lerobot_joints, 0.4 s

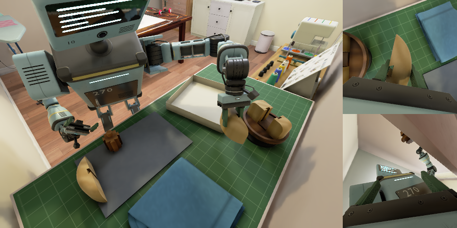R joints -22 22 -5 122 -16 77 -32, 187 -183 833, 44 57 69, 4 75 -66, 110. L joints 142 69 -100 103 -89 74 19, 569 386 945, 39 -11 -91, -26 -96 1, 49. Torso joints 318. Base. Camera 841 -10 1416, -64 30 -71, 43 90 -1
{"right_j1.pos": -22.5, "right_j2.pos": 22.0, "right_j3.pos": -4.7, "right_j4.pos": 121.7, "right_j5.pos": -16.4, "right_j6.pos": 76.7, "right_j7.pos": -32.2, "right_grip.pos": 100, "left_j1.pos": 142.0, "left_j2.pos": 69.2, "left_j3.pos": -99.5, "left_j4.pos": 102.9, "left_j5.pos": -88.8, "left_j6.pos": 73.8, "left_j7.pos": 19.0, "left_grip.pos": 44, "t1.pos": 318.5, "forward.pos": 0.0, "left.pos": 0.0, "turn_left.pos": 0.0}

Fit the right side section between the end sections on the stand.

{"right_j1.pos": -22.5, "right_j2.pos": 22.0, "right_j3.pos": -4.6, "right_j4.pos": 121.9, "right_j5.pos": -16.4, "right_j6.pos": 76.6, "right_j7.pos": -32.2, "right_grip.pos": 100, "left_j1.pos": 143.4, "left_j2.pos": 70.4, "left_j3.pos": -101.4, "left_j4.pos": 88.2, "left_j5.pos": -88.6, "left_j6.pos": 74.6, "left_j7.pos": 12.8, "left_grip.pos": 35, "t1.pos": 317.1, "forward.pos": 0.0, "left.pos": 0.0, "turn_left.pos": 0.0}
